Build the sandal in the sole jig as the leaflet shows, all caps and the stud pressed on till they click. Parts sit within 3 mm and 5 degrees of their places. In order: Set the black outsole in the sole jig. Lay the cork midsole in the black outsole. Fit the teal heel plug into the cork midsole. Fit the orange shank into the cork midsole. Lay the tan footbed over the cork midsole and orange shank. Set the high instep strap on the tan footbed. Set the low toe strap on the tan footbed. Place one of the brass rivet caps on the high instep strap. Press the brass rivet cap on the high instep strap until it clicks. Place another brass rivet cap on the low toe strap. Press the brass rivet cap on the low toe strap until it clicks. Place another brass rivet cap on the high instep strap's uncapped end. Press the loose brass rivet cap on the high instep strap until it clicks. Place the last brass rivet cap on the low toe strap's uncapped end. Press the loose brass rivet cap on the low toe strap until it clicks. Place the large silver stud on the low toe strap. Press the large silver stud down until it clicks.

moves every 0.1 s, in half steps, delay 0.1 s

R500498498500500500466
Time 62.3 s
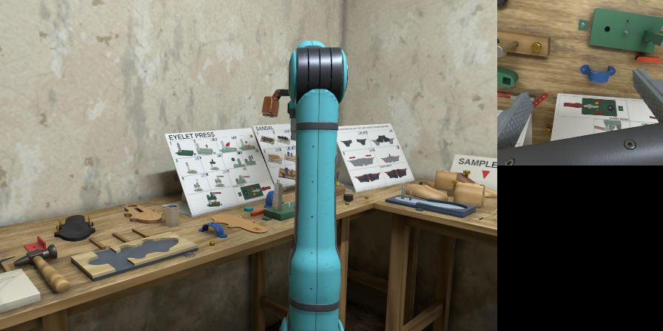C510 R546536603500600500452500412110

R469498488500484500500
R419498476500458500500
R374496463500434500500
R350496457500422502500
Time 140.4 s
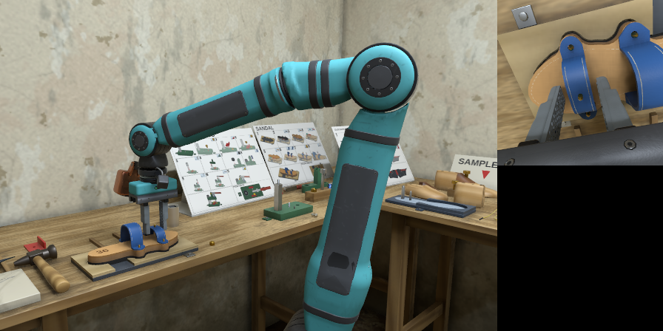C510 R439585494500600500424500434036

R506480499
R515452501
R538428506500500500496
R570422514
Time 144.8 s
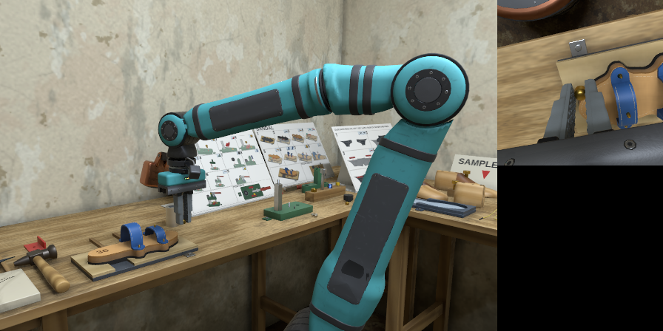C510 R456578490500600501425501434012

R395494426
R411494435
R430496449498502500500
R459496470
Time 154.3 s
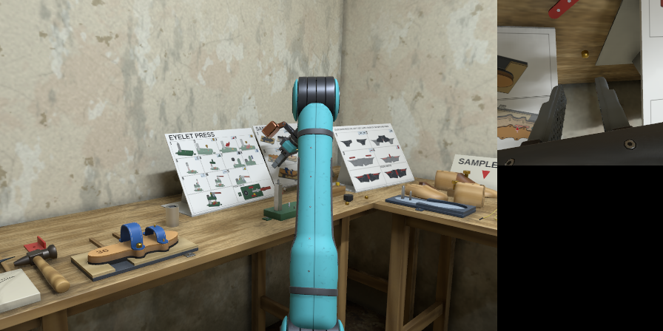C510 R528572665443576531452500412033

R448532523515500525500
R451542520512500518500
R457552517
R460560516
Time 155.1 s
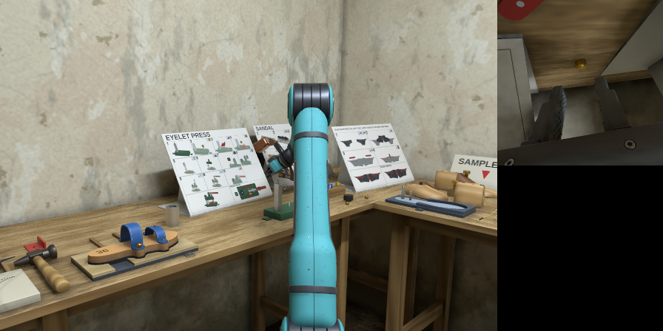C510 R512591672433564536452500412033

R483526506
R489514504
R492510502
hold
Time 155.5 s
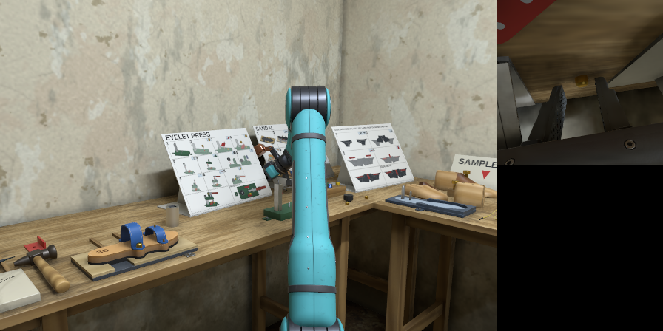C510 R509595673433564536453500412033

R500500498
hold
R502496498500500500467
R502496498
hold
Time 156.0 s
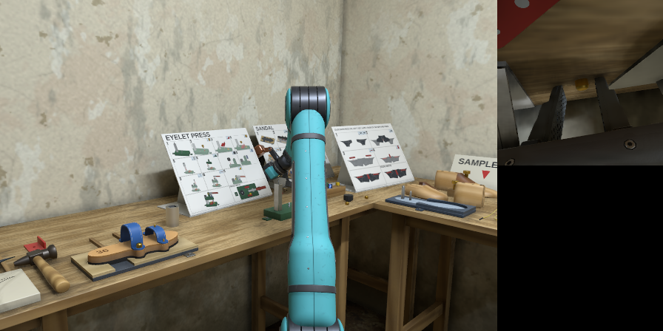C510 R509596673433564536452500412025

hold
R504492497
R507484494
R516470490
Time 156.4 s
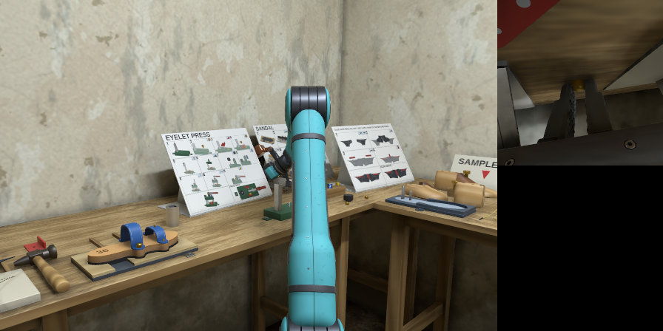C510 R509596673433565536452500412012

R524456487
R533444483
R535436483
R539432480
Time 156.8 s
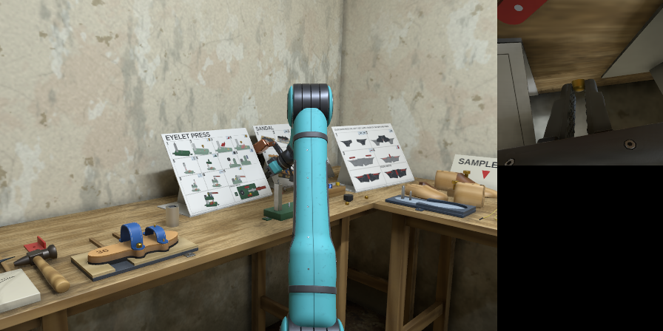C510 R513589671433564536452500412012

R539432482
R545432479497500496500
R550428475494500491500
R546438476493500487500
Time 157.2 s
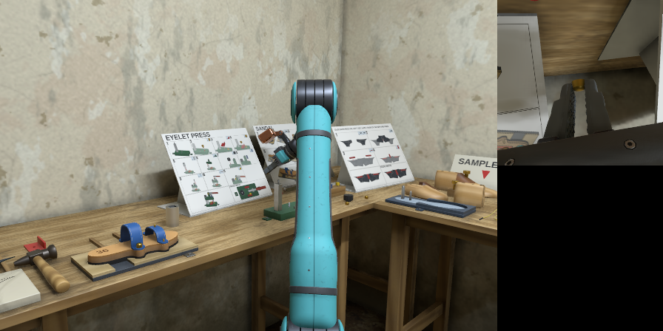C510 R520577668433565536453500412012

R531462483
R513484491
hold
hold
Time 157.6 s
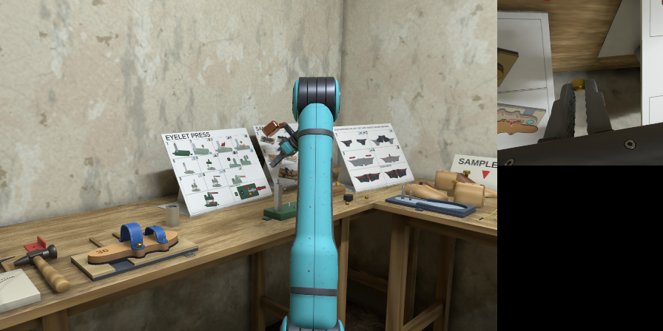C510 R526571666437570534452500412012

hold
R498472449
R494452401
R483446358
R469466351500502500500
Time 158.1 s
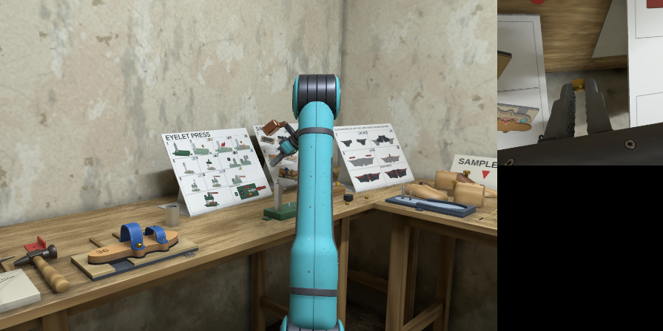C510 R525568660437569534452500412012

R454490358
R443498363
R435496364500500502500
R432496367
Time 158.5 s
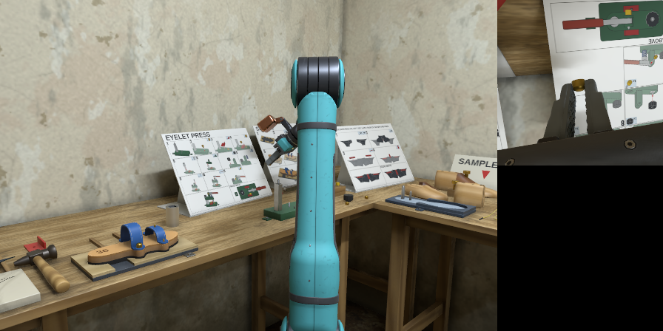C510 R518564635437569535451500413012

R430496367503500504500
R430496369503500504500
R436496366
R441496363501500504500
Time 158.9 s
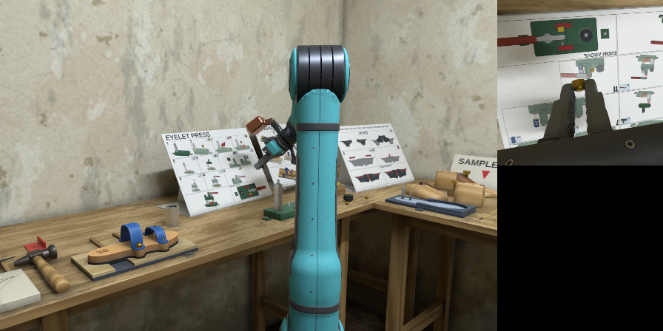C510 R506564612436568536451501413012

R447496360501502504500
R446500358501502506500
R449510359
R449528363501500504500
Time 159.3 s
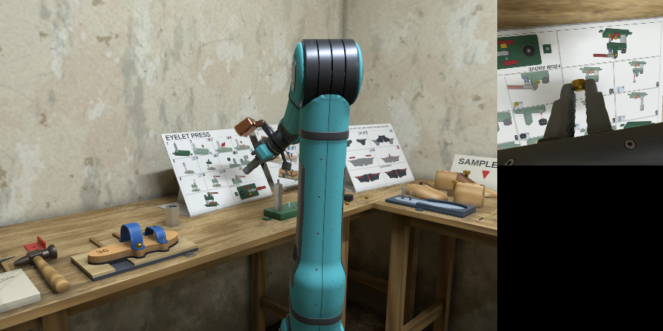C510 R496564588435566538450500413012

R453550371
R457568378500500502500
R458584386
R462590395500502500500
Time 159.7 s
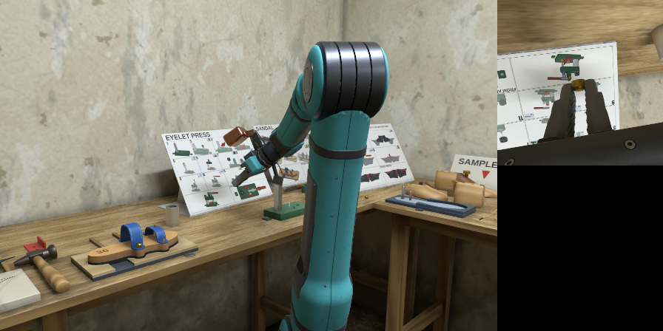C510 R488572565434564539450500414012

R470582412500506500500
R478566431500510500500
R489540457
R496518480500506500500
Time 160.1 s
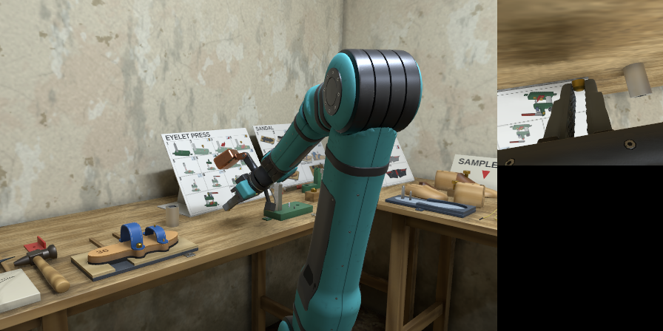C510 R482586549435564541447500415012

hold
hold
hold
hold
hold
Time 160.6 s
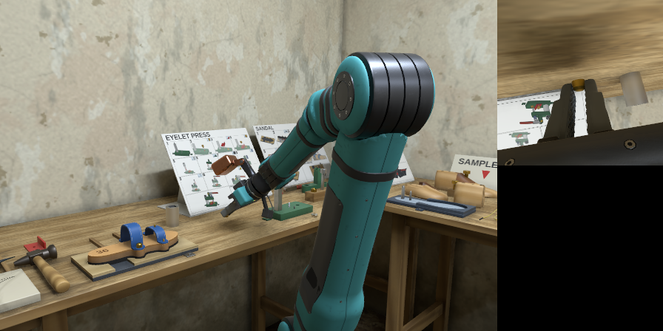C510 R481589546436564543445500417012

R502500502
hold
hold
hold
R500516500
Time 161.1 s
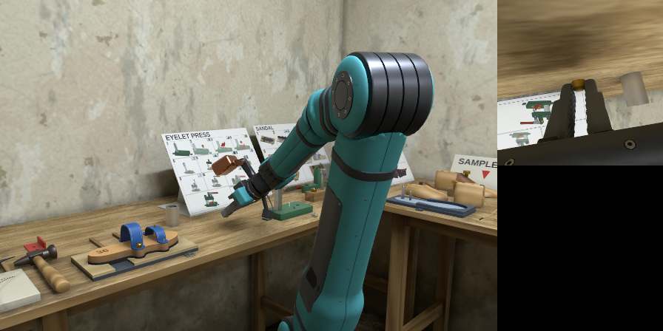C510 R481589547436564543445500417012

R500532500
R500538500
R502530500
R502518500
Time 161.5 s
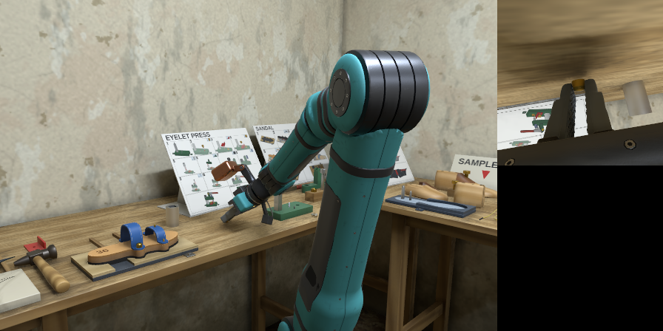C510 R481594547436564543445500417012

R502508500500500500520
R502502500
hold
hold
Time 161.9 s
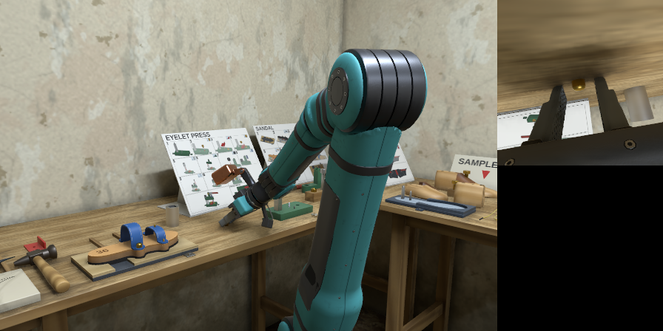C510 R481596547436564542445500417032

R502496500
R502486500
R502476500498500498500
R502472498489504486500
R504472497478510472500
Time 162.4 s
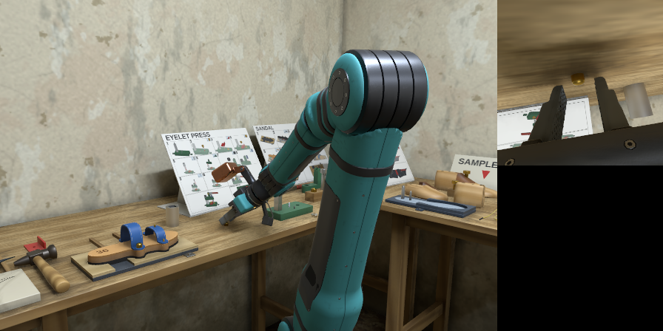C510 R481594547437565542445500417032

R505474497471514459500
R508474498466518454500
R510474498461520451500
R510474498457522450500
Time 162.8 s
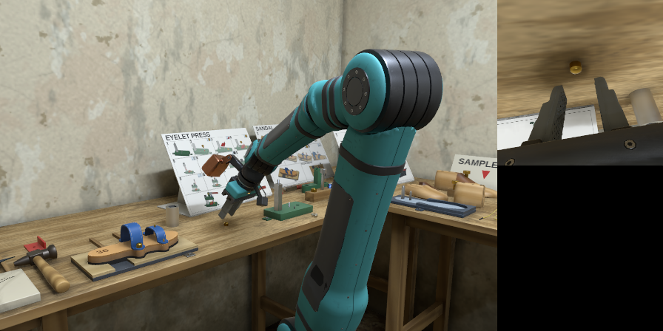C510 R482589546457584533438500421032

R512474498453522448500
R509474496450522447500
R509474496451520453500
R505482497467514468500
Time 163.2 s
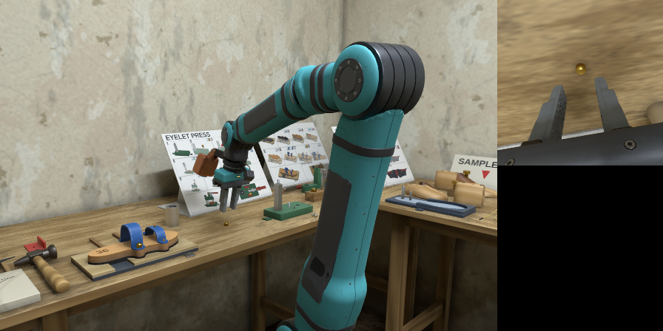C510 R483585546489599511428500430032

R505490497483506485500
hold
hold
hold
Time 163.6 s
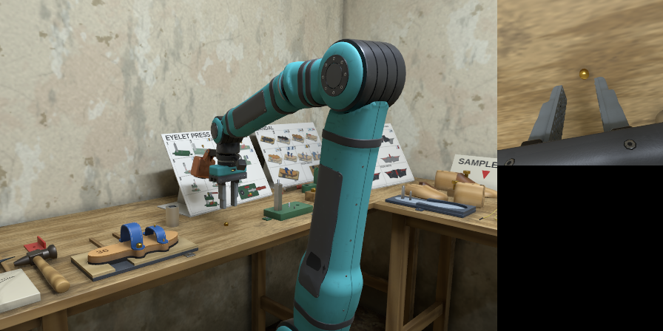C510 R484583545500600500425500433032

hold
hold
R500500498
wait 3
R496522499
R492544500
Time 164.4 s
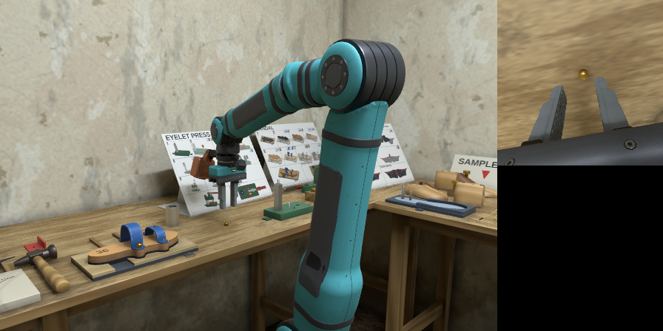C510 R484584545500600500425500433032

R492562500
R498562500
R500550500
R502536498
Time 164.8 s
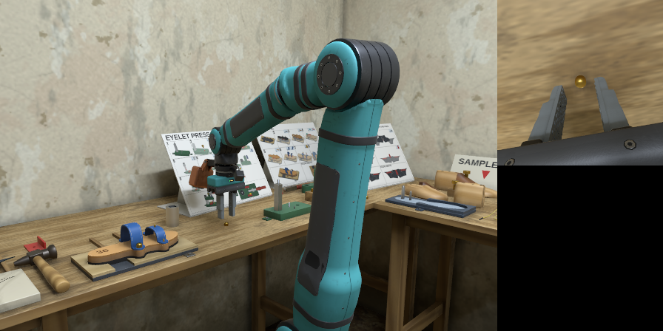C510 R482593546500600500425500433032

R500518498
R502506498
hold
R502498498500500500468
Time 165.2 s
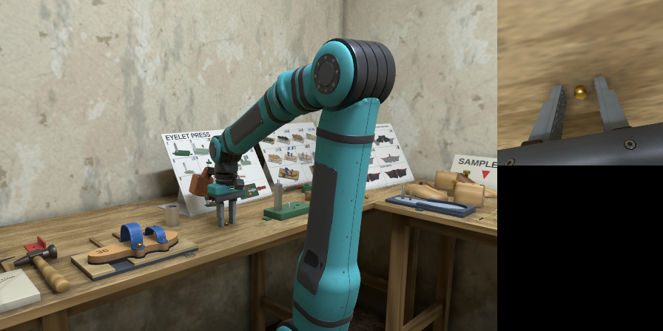C510 R482598546500600500425500433032

hold
hold
hold
R502496500
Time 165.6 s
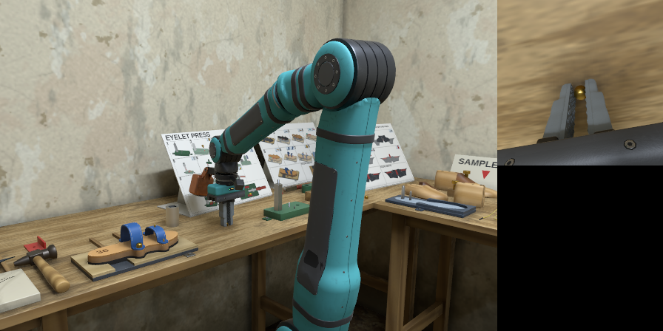C510 R483598546500600500425500433013

R502486500
R502472500
R500452498
R500438498
R500448498
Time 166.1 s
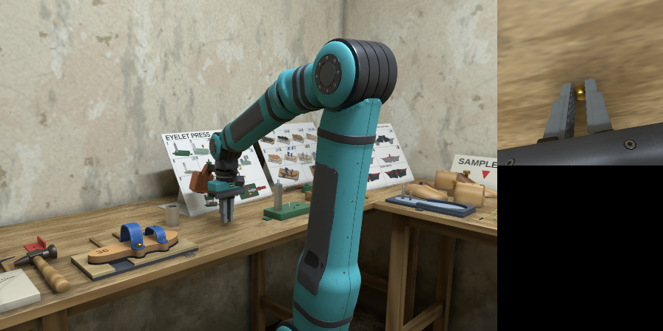C510 R483594546500600500425500433013

hold
hold
R502498500
hold
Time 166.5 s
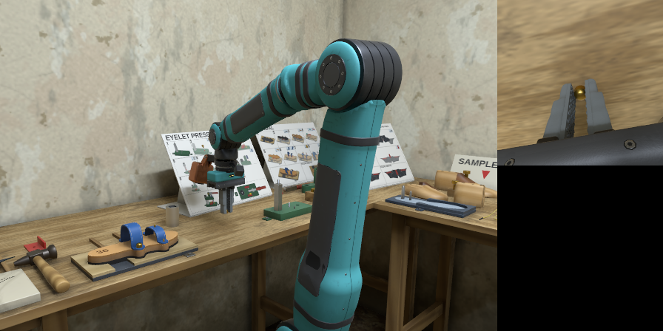C510 R482588546500600500425500433013

hold
hold
R493466458
R487440417
R476434374500500500500
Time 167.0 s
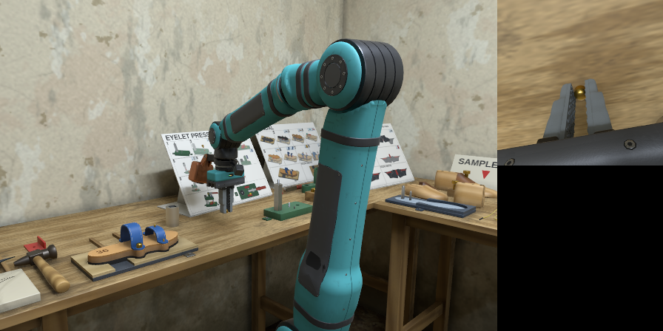C510 R482585543500600500425500433013

R467458360
R445482364
R425492375
R411496384
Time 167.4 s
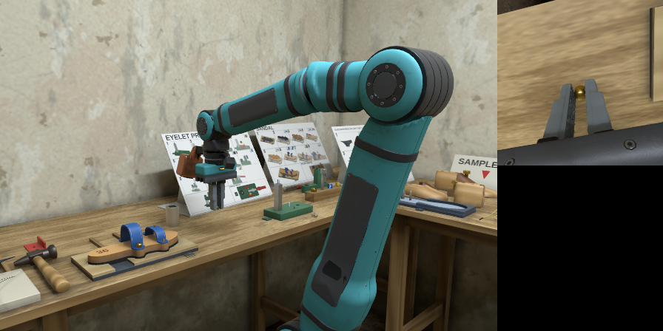C510 R475578520501600501425501433013

R405498387
R405496387
R405496387
R414496399498502502500
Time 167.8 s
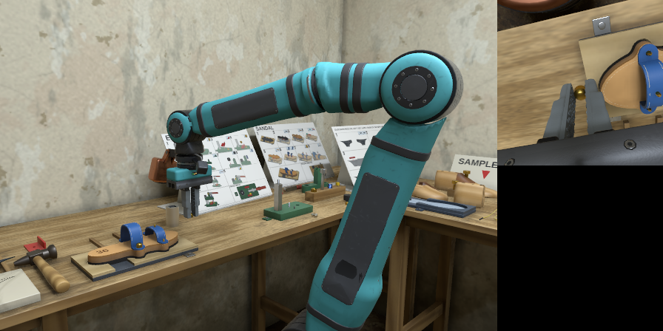C510 R459578500501600501425501433013

R427496415
R451498443498504502500
R473498467
R489498488498502500500
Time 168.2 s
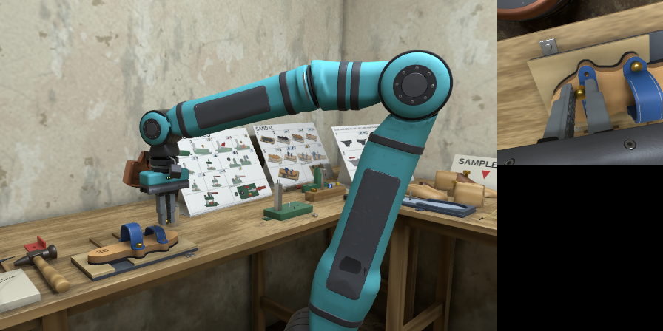C510 R448577486500600501424501434013

R497498496
hold
hold
R502516500
